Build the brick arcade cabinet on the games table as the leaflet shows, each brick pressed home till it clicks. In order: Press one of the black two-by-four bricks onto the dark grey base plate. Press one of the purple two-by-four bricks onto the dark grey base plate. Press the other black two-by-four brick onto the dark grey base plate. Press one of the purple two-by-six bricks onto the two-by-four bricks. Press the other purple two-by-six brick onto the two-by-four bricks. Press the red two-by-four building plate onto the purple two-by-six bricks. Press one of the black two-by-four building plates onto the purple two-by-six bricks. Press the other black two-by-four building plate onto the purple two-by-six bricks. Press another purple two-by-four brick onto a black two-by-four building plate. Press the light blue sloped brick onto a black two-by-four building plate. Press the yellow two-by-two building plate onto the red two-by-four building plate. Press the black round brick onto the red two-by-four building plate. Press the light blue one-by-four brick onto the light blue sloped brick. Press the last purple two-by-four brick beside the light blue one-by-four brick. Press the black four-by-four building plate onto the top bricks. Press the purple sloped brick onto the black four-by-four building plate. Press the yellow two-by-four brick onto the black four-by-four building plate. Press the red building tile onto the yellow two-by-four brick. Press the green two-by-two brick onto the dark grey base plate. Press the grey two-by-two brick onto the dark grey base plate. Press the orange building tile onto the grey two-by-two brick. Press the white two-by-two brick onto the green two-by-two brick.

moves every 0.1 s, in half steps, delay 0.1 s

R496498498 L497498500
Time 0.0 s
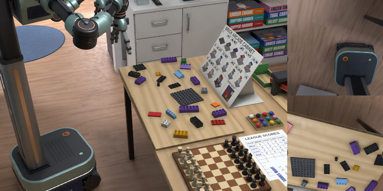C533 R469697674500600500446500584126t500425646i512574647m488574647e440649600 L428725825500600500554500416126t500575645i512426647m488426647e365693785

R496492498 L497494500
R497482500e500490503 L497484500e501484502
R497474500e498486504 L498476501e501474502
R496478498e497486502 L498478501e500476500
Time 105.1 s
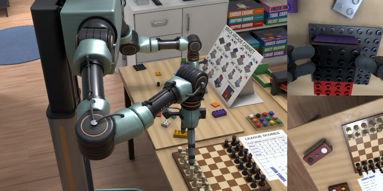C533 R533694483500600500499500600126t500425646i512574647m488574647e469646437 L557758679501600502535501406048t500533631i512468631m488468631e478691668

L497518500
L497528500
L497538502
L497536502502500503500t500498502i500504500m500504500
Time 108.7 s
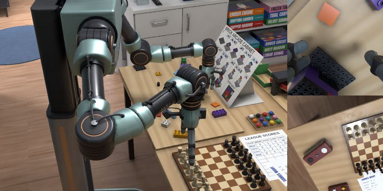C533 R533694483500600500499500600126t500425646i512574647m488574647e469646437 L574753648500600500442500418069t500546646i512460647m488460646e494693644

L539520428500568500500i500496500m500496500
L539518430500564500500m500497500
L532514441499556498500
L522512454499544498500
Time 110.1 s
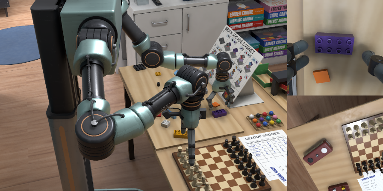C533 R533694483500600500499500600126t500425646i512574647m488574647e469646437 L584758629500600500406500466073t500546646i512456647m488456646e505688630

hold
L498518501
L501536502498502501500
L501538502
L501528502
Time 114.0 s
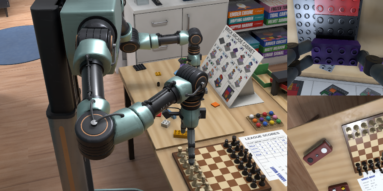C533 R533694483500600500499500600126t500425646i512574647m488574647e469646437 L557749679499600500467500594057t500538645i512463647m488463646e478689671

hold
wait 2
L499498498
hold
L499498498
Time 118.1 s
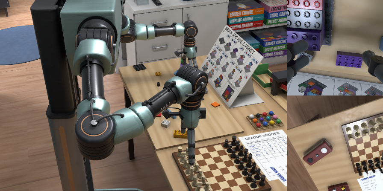C533 R532694483500600500499500600126t500425646i512574647m488574647e469646437 L551746699500600499462501593072t500546645i512456647m488456646e473680685

L470524601502494499500
L470526601502494499500t500500501
L471530592502494499500
L477532577502494499500
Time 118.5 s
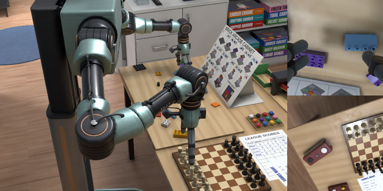C533 R533694483500600500499500600126t500425646i512574647m488574647e469646437 L546752720500600499458501591073t500546646i512456647m488456646e474674690

L483532552
L491528527
L496516511
hold
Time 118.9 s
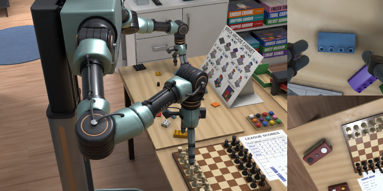C533 R533694483500600500499500600126t500425646i512574647m488574647e469646437 L543758727501600499457501590073t500546646i512456647m488456646e478674689

L497498500
hold
L499500498
L500514500
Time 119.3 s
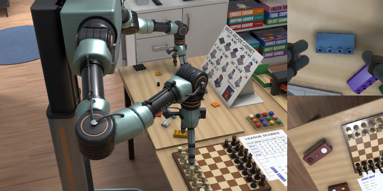C533 R533694483500600500499500600126t500425646i512574647m488574647e469646437 L543759727501600500457500590073t500546646i512456647m488456646e478675689

L499528498501498502500
L499534498
L499532498
L497524500
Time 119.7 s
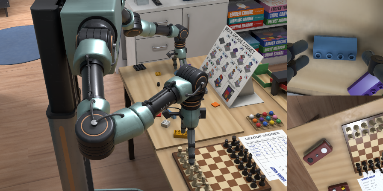C533 R533694483500600500499500600126t500425646i512574647m488574647e469646437 L543765727500600500456500590073t500546646i512456647m488456646e483676686

L497514500
L497508500
hold
hold
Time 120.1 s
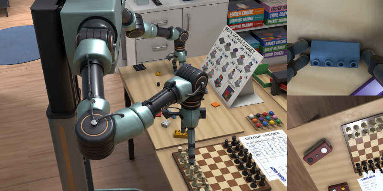C533 R533694483500600500499500600126t500425646i512574647m488574647e469646437 L543768727500600500456500590073t500546646i512456647m488456646e484677685

hold
Lt500496500i500505500m500505500
hold
Lt500496500i500505500m500505500
Lt500496500i500505500m500505500
Lt500495500i500505500m500505500
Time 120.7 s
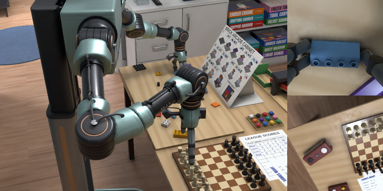C533 R533694483500600500499500600126t500425646i512574647m488574647e469646437 L543768727500600500456500590064t500542646i512461647m488461646e484677685

Lt500495500i500505500m500505500
Lt500496499i500503499m500503500
Lt500486497i500510498m500510498
Lt500476495i500517497m500517497
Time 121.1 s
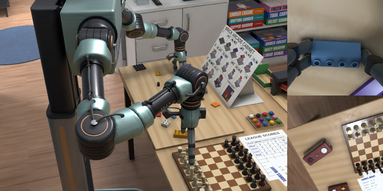C533 R533694483500600500499500600126t500425646i512574647m488574647e469646437 L543768727500600500456500590059t500540646i512463647m488463646e484677685

Lt500474493i500520496m500520496
L499490498t500473493i500522496m500521496
L499478498
L499464493m500522496
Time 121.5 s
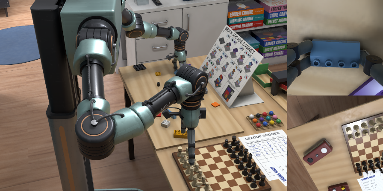C533 R533694483500600500499500600126t500425646i512574647m488574647e469646437 L543766727500600500456500590057t500538645i512463646m488463646e483677686

L499452480500502500500
L503446459500504500500
L506446437498504501500
L507452420497504500500
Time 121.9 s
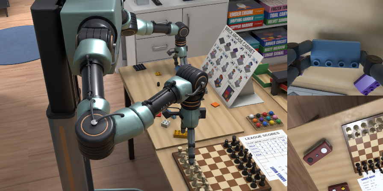C533 R532694483500600500499500600126t500425646i512574647m488574647e469646437 L544756719500600501458499591057t500538645i512464647m488464646e474676689

L510456410499506498500
L511462404500506500500
L510466407498506501500
L511468404
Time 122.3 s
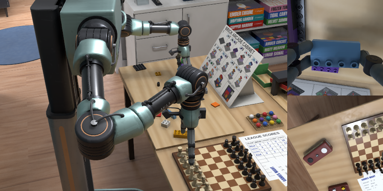C533 R532694483500600500499500600126t500425646i512574647m488574647e469646437 L547748700500600501462499592057t500538645i512464647m488464646e469678687

L511470404498504501500
L510480410500506500500
L509494418
L507512441500504500500
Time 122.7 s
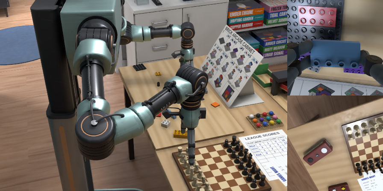C533 R533694483500600500499500600126t500425646i512574647m488574647e469646437 L549744681500600501465499594057t500538645i512464647m488464646e470686679

L504524466
L500522487
L498512497497500500500
hold
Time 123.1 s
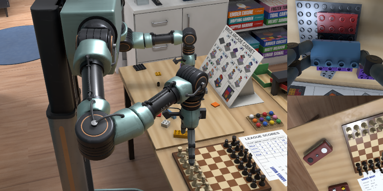C533 R533694483500600500499500600126t500425646i512574647m488574647e469646437 L550748676500600500466500594057t500538645i512464647m488464646e470689674

hold
hold
L497504500502500499500
L496510501502498499500
L497516500
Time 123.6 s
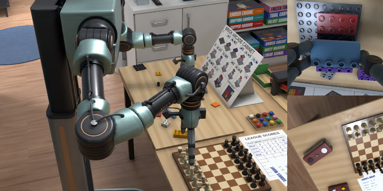C533 R533694483500600500499500600126t500425646i512574647m488574647e469646437 L550749676500600500466500594057t500538645i512464647m488464646e470689673

L500518500
L501518502
L498516501
L498512501
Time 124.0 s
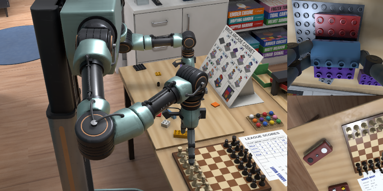C533 R533694483500600500499500600126t500425646i512574647m488574647e469646437 L550753677500600500465500594057t500538645i512463647m488463646e470690672

L498510501
L498508501
L498510501
L498512501
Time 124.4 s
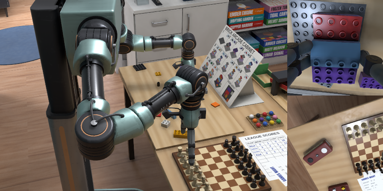C533 R532694483500600500499500600126t500425646i512574647m488574647e469646437 L550754677500600500465500594057t500538645i512464647m488463646e471690671

L498516501
L498516501500500500500
hold
L497508500
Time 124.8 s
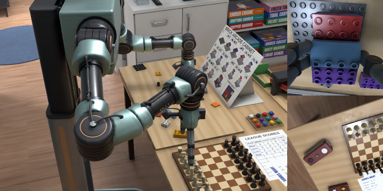C533 R532694483500600500499500600126t500425646i512574647m488574647e469646437 L550755677501600501466500594057t500538645i512464646m488464646e471690671

L497502500
L498500501
hold
hold
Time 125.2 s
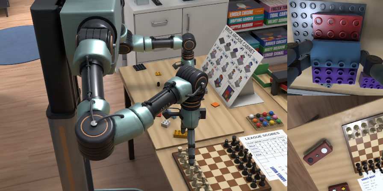C533 R533694483500600500499500600126t500425646i512574647m488574647e469646437 L550755677500600500466500594057t500538645i512464647m488464646e470690671

L497508500
L498516501
L498524501
L498534501
L498532501
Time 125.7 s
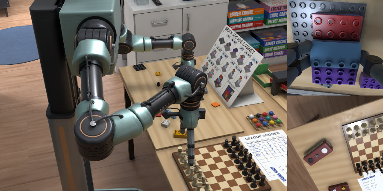C533 R532694483500600500499500600126t500425646i512574647m488574647e469646437 L550756677501600501466500594057t500538645i512464646m488464646e471691670

L498524501
L498508501
L496496501
L498494501
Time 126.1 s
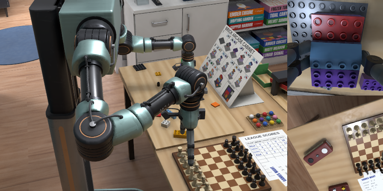C533 R532694483500600500499500600126t500425646i512574647m488574647e469646437 L550756677501600501466499594057t500538645i512464646m488464646e471691670

hold
hold
hold
L497496500
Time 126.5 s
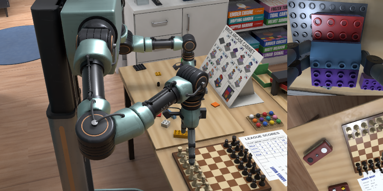C533 R533694483500600500499500600126t500425646i512574647m488574647e469646437 L550756677500600500466500594057t500538645i512464647m488464646e471691671

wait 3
Lt500477496i500518497m500518497
Lt500493502i500505502m500505502
Lt500513505i500484504m500484504
Lt500529502i500472501m500472501
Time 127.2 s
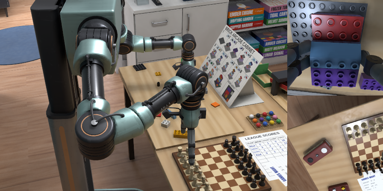C533 R533694483500600500499500600126t500425646i512574647m488574647e469646437 L550756677500600501465500594059t500539646i512462648m488462648e470691671

Lt500533499i500469498m500469499
Lm500479497
Li500487497m500487497
Lt500506498
